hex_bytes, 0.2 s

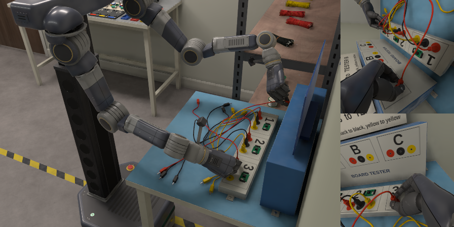R 182 847 858, 52 65 55, 74 -3 -67, 1, tips 18 36 125, 16 59 126, 7 45 62, -10 43 56, -22 42 51. L 404 756 1084, 67 71 -22, 53 -25 81, 0, tips 22 -42 123, 16 -64 127, 7 -45 63, -10 -43 56, -22 -42 51. Base. Camera 896, -3 59 81, 100 5 0

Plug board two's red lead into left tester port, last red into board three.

8028007FC800800800F628057DE8048008298018008008008008008008008008008028027FB800800800F9B8028298007FA7D37F7800800800800800800800800800800800800
